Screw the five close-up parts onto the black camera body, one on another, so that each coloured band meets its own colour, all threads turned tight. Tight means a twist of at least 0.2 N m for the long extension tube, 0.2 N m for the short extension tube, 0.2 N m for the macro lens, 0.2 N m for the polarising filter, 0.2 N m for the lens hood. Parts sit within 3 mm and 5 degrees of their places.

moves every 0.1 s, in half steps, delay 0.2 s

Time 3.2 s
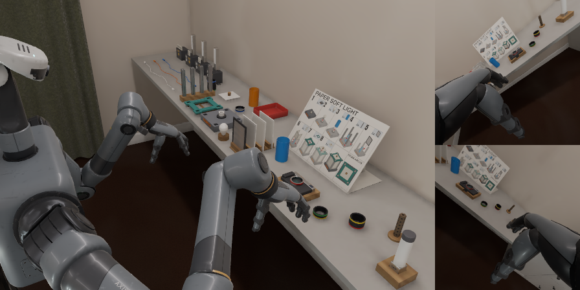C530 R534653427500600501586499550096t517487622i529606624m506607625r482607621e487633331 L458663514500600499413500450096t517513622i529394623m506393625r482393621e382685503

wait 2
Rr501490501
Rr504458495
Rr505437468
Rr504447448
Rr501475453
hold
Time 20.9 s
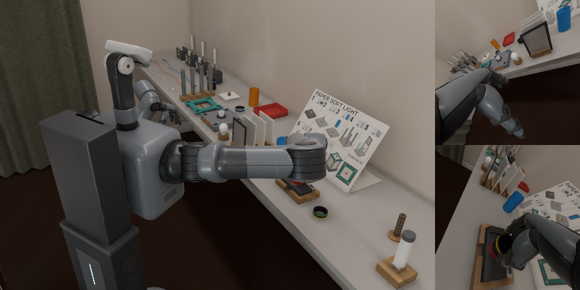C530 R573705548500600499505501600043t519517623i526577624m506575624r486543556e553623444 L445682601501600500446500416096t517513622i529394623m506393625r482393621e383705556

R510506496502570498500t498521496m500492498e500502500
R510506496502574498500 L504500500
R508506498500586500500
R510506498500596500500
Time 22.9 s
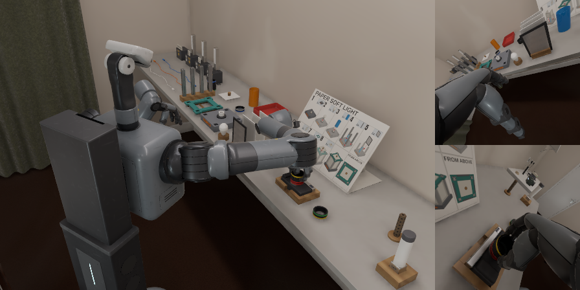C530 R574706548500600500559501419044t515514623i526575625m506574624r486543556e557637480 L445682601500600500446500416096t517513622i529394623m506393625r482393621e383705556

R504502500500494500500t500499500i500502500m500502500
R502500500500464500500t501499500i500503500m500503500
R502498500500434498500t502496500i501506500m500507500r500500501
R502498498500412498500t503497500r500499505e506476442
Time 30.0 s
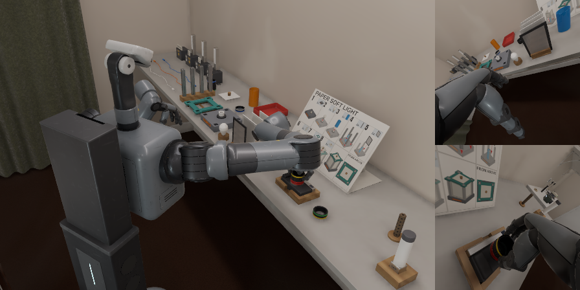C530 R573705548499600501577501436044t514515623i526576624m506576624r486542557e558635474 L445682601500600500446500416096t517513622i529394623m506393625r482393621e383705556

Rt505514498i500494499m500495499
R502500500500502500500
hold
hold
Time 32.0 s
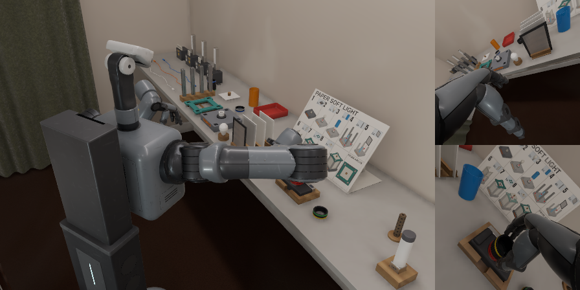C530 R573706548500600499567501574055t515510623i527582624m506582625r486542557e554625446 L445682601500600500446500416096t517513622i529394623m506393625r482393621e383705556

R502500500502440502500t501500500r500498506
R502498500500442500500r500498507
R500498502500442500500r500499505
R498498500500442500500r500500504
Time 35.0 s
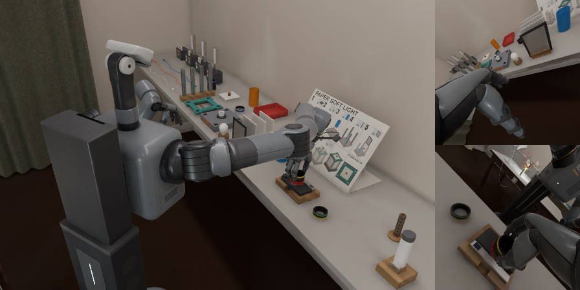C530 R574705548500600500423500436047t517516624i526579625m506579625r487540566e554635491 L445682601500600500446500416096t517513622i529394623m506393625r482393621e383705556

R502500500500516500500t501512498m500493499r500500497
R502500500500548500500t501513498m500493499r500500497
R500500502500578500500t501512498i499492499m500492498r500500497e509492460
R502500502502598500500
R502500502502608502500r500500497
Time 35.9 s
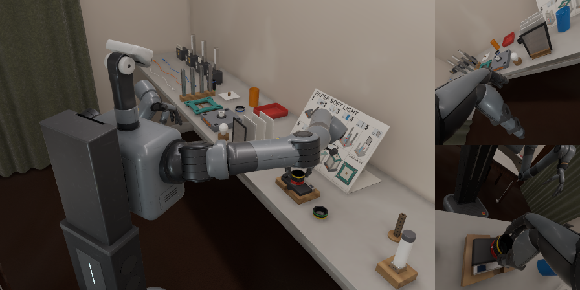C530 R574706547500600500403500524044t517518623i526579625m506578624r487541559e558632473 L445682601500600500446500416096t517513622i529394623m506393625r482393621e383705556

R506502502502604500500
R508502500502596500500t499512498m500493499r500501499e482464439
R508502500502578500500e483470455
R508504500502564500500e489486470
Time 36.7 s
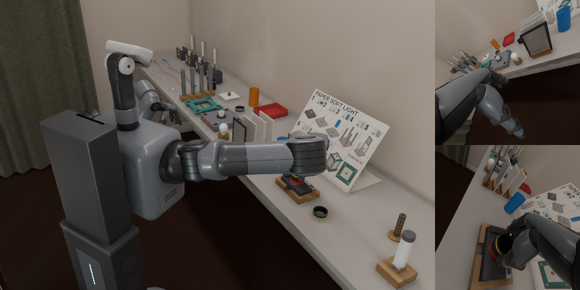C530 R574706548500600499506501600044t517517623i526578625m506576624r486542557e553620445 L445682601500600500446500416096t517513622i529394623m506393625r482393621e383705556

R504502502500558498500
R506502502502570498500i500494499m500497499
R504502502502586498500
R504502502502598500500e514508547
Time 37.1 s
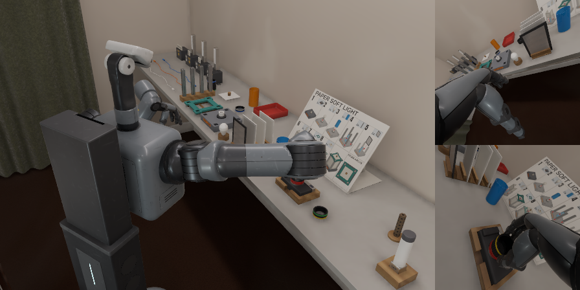C530 R573705548500600499549501587044t516516623i526577625m506575624r486542557e553622444 L445682601500600500446500416096t517513622i529394623m506393625r482393621e384705556

R504502504502606498500
R504500504500610498500
R502500504500612498500
R502500504500610498500t505515499i500496500e507516598
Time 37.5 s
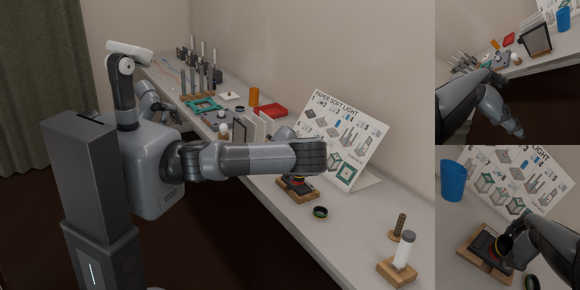C530 R573706548499600500595501530044t514515623i526576624m506575624r486542557e556624457 L445682601500600500446500416096t517513622i529394623m506393625r482393621e383705556

R502500504498610500500
R502500506498604500500
R500502506498592498500e492516574
R500502504498570498500
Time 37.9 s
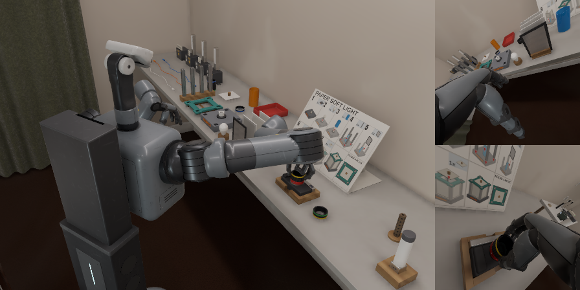C530 R573705548499600501591501459044t514515623i526576625m506575624r486542557e557627472 L445682601500600500446500416096t517513622i529394623m506393625r482393621e383705556

R502502504500536500500t506514498
R504502502500510500500
hold
R504502502
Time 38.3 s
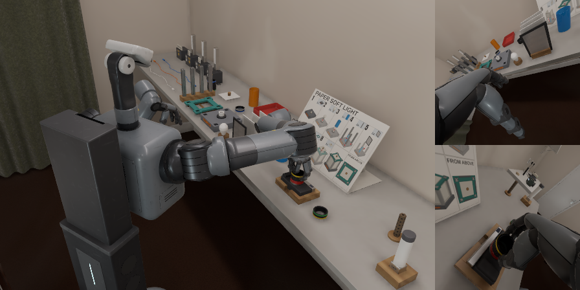C530 R573705548500600500559500420044t515517623i526578625m506577624r486542557e556630483 L445682601500600500446500416096t517513622i529394623m506393625r482393621e383705556

hold
R504502502500502500500t503507500i500496500m500497500
R504502502500508500500t500501500i500499500m500499500
Rt500499500i500501500m500501500
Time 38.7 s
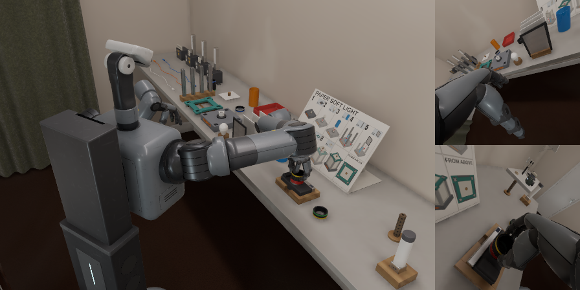C530 R573705548500600500559500419044t516517623i526578625m506576624r486542557e556630483 L445682601500600500446500416096t517513622i529394623m506393625r482393621e383705556

R504502502500500500500t500499500i500502500m500502500
R504502502500480500500t501499500i500503500m500502500
R502500500500450500500t501498500i500503500m500502500
R502500498500422500500t501497500i500503500m500504500
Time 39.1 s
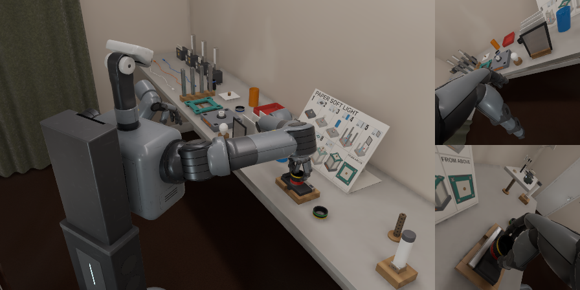C530 R574706549500600500557500418048t515514624i526579625m506578624r486542557e556630484 L445682601500600500446500416096t517513622i529394623m506393625r482393621e383705556

R502500496500402500500t500496500e506476428
R504500496500394498500t500498500m500502500
R504500498500392498500
R502502498500392500500m500499500
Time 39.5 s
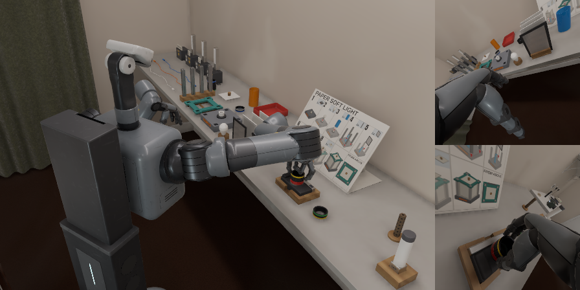C530 R574706549500600500595500469056t516510624i527583625m506582624r486542557e557626468 L445682601500600499446500416096t517513622i529394623m506393625r482393621e383705556

R504502498500390502500
R504500498500392500500t499503500
R504500498502394500500
R504500498502402502500t500504500
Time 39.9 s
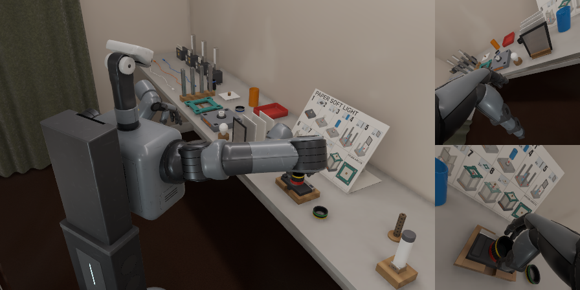C530 R574706549500600499587501549058t516508624i527583625m506582624r486542557e555624450 L445682601500600499446500416096t517513622i529394623m506393625r482393621e383705556

R504498498502422502500
R502498500502440500500t500501500r500499502e494482496
R500498500500444500500t501499500m500501500r500499505
R500496502500444500500r500498506
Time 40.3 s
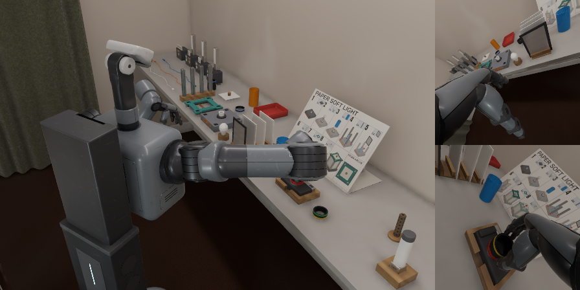C530 R574706548500600500538501593054t516512624i527583625m506582624r486542557e553620444 L446682601500600500446500416096t517513622i529394623m506393625r482393621e383705556

R500500500500444500500r500499506
R498500500500446500500r500499505
R496498500500446500500
R496498502498436500500r500500502
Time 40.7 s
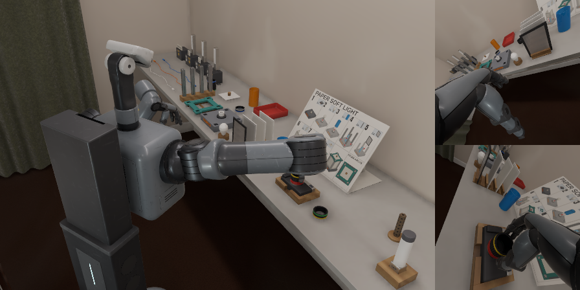C530 R575706548500600500502500600055t516511624i527583625m506583624r487540563e553619446 L445682601500600500446500416096t517513622i529394623m506393625r482393621e383705556

R496500502498422500500
R496500502500410502500
R498500500500402502500
R498500500500394500500
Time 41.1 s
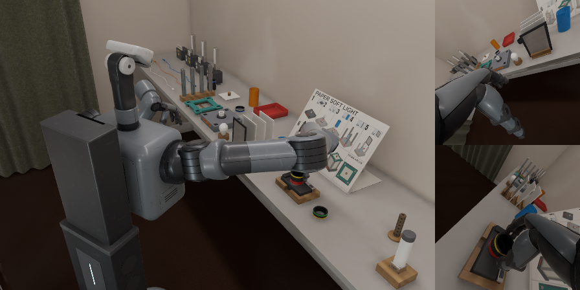C530 R574706548501600500447501585055t516511624i527583625m506583624r487540566e556624457 L445682601500600500446500416096t517513622i529394623m506393625r482393621e383705556

R498500498500390498500e505534598
R498500498498390498500i500499500
R498500498498390498500e487522594
R500502498496392498500
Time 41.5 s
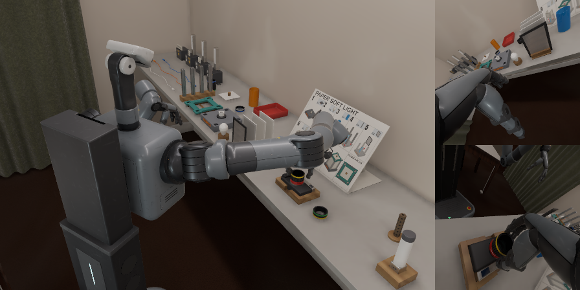C530 R574706548500600501405500531055t516511624i527583625m506583624r487540566e558630472 L446682601500600500446500416096t517513622i529394623m506393625r482393621e383705556

R500500498496404496500
R500500496498418496500e489502542
R502500496498450498500
hold
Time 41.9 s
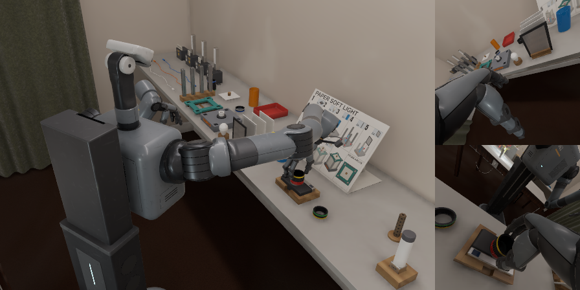C530 R574706548499600501411500454055t516511624i527583625m506583624r487540566e555634489 L445683601500600500446500416096t517513622i529394623m506393625r482393621e383705556

hold
hold
R500500500
hold
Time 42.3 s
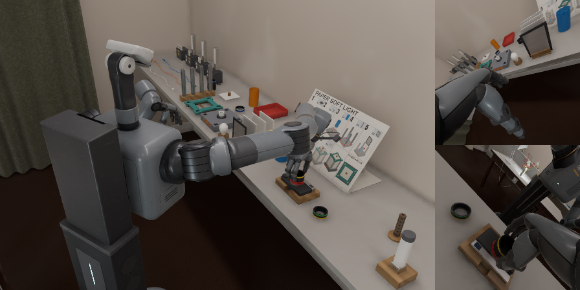C530 R574706548500600500423500436055t516511624i527582625m506583624r487540566e554634492 L446682601500600500446500416096t517513622i529394623m506393625r482393621e383705556

Rt500505500i500496500m500495500
hold
Ri500495500m500495500
Rt500504500i500495500m500501500
Rt500499500i500499500m500499500
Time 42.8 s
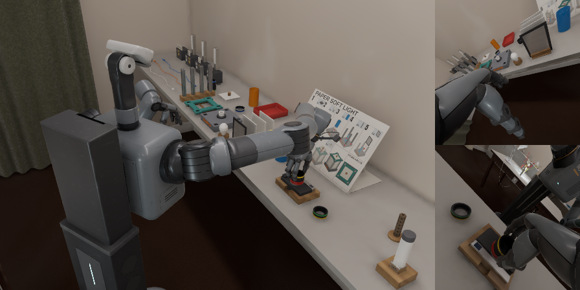C530 R574706548500600500423500436049t516515624i527580625m506580625r487540566e554634492 L446682601500600500446500416096t517513622i529394623m506393625r482393621e383705556

Rt501507499i500496499m500496499
Rt501515498i499492499m500491499r500500497
Rt502521496i499489498m500489497
R500500500500518500500i499489498r500500497
R500500502500548500500t502521496i499488498m500488497r500500497
R500500502500576500500i499488498r500500497
R502500502502596500500t502520496e516484443
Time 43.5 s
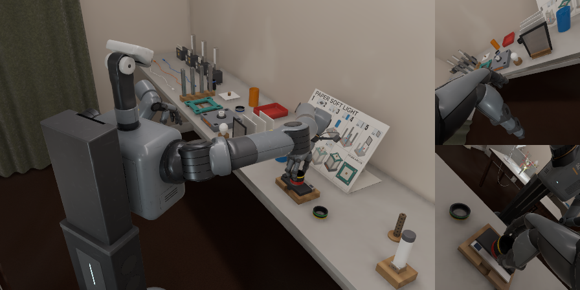C530 R574706548500600500417500444044t517517623i526578625m506579624r487540563e555634490 L445682601500600500446500416096t517513622i529394623m506393625r482393621e383705556

R502500502502604502500r500500497
R504500504502608502500
R504500504502608500500
R506500504500610500500t500520496i499487498r500501498e497464406
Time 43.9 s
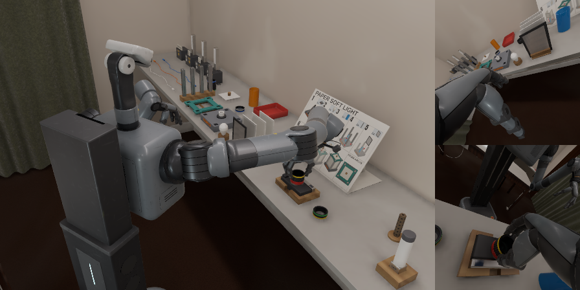C530 R574706547500600500400500503044t517518623i526578625m506579624r487540560e557631479 L445682601500600500446500416096t517513622i529394623m506393625r482393621e383705556

R506502504500608502500
R508504502502606500500
R508506502502594498500r500501499e482464437
R510506502502576498500
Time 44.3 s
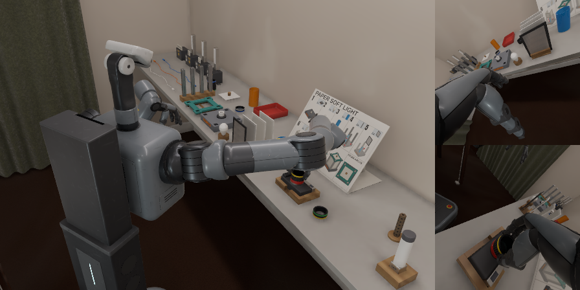C530 R574705548500600499434501575044t518518623i526578624m506578624r487541558e557625459 L445682601500600500446500416096t517513622i529394623m506393625r482393621e383705556

R512506500502562498500
R510508500500556500500
R510508500500556500500
R510506498502556498500
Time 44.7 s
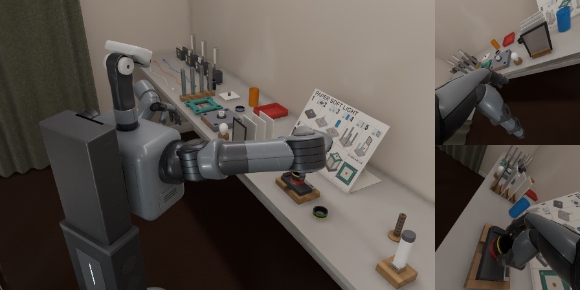C530 R573705548500600499488501599044t518518623i526578624m506577624r487542557e554619448 L445682601501600500446500416096t517513622i529394623m506393625r482393621e383705556

R510506498502554498500t499521495m500492498r500501500
R510506500502554498500
R510506500502564498500
R508506500502580498500e507504520
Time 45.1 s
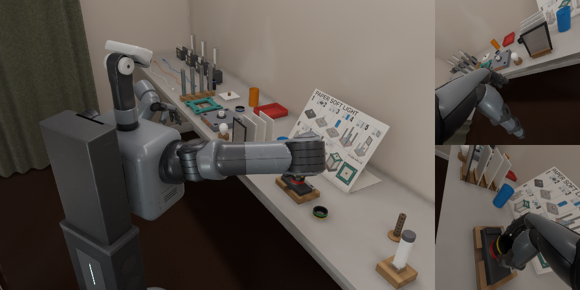C530 R573705548499600499528501596044t518517623i526577624m506576624r487542557e552620445 L445682601500600500446500416096t517513622i529394623m506393625r482393621e383705556

R508506500500592498500
R508504502500602498500t500522496i499490499
R508504500500608498500
R508502500500610498500
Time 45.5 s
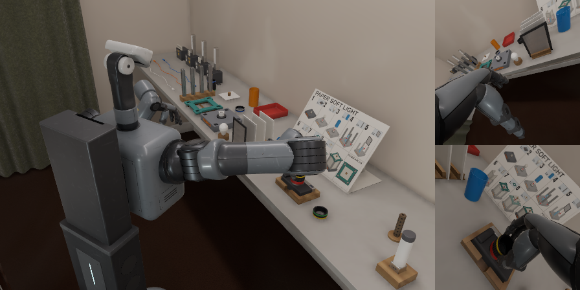C530 R573705548499600499582501558044t515515623i526576624m506575624r486543557e555621452 L445682601500600500446500416096t517513622i529394623m506393625r482393621e383705556

R506502500500610498500e507506598
R504502500500608498500t504523496i500493498m500494499
R504502502498602498500
R502502504498586500500t506523496
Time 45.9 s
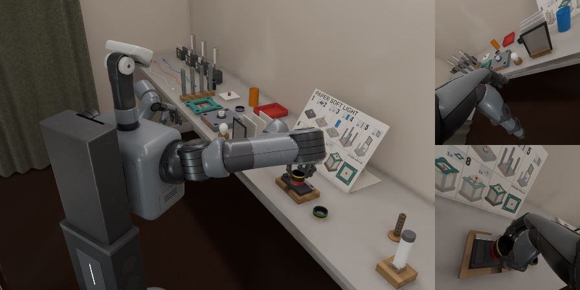C530 R574706549499600501598501479044t512515623i526575625m506575624r486543557e557623471 L445682601500600500446500416096t517513622i529394623m506393625r482393621e383705556

R504500504500568500500t507524496
R504500504500552500500
R504500504500538500500t510523496i499492499m500492498
R504500502500520500500
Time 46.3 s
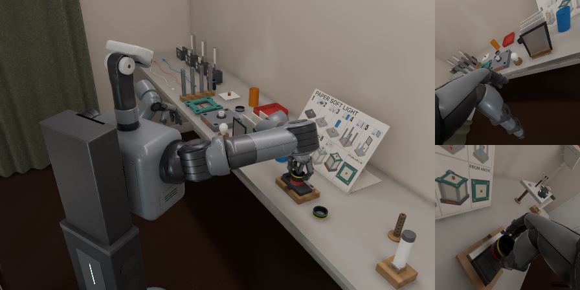C530 R574706549500600500569500428044t511516623i526575624m506577624r486543557e556627483 L445682601500600500446500416096t517513622i529394623m506393625r482393621e383705556

R502500502500508500500t512522496i499491499m500490498
hold
hold
R504502502500496500500t507515498i499493499m500494499e498490502
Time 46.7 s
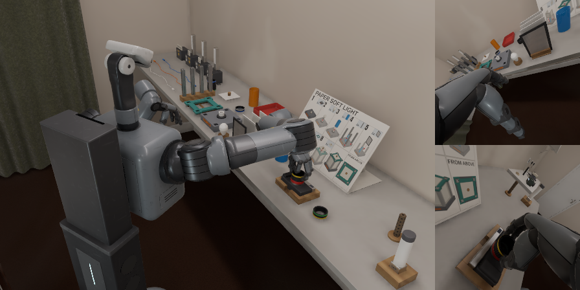C530 R574706549500600500560500420044t512517623i526576624m506577624r486543557e555628484 L445682601500600500446500416096t517513622i529394623m506393625r482393621e383705556

R504502504500490500500t501503500i500498500m500498500e500494496
R504500504500490500500t499499500i500501500m500501500e500496494
R504500502502490500500t499499500i500501500m500502500
R504490502500486500500t500499500i500502500m500502500
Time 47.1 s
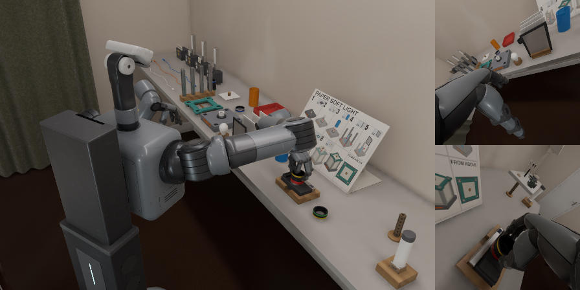C530 R574706549500600499563500423045t513516623i526577625m506577624r486543557e555627484 L445682601500600500446500416096t517513622i529394623m506393625r482393621e383705556

R502476498500480500500t500499500i500503500m500502500
R504470486500468500500t502494500i501507500m500507500r500499502
R511470470500456500500t504489500i501510500m500511500r500498506
R520482451500448500500t504491500m500507500r500497507
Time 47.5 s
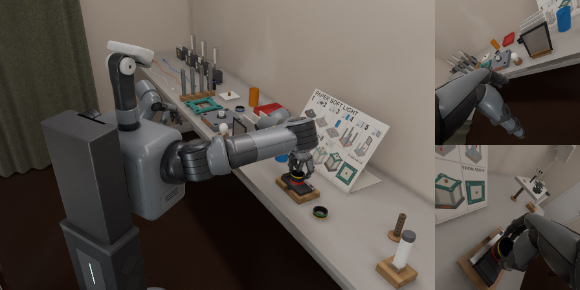C530 R575703549500600500574500432050t512513623i527579625m506580624r486543557e556624479 L445682601500600499446500416096t517513622i529394623m506393625r482393621e384705557

R528494437500442500500t503496500r500498506
R528502429500438500500r500500504
R526506427500438500500r500500503
R528510429500438500500
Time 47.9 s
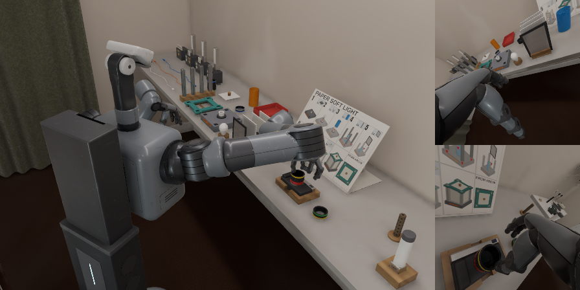C530 R579699540500600500593500462068t516504623i527588625m506589624r487540563e556621463 L445682601500600499446500416096t517513622i529394623m506393625r482393621e384705556

R528514431500438500500
R528520431500440500500
R526526435500442500500
R522532445500446500500t501500500
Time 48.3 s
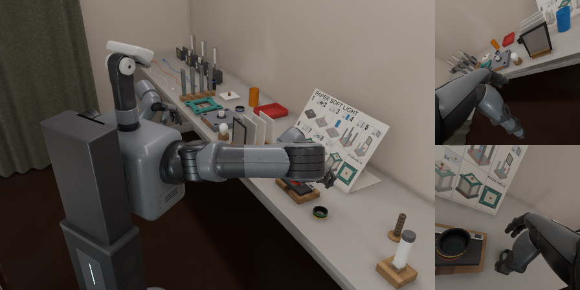C530 R585701522500600499599500515068t516504623i527589625m506589624r487540566e547619432 L446682601500600499446500416096t517513622i529394623m506393625r482393621e384705556

R517534461502454500500
R511530478502468500500
R506522490500480500500
R502512496500490500500
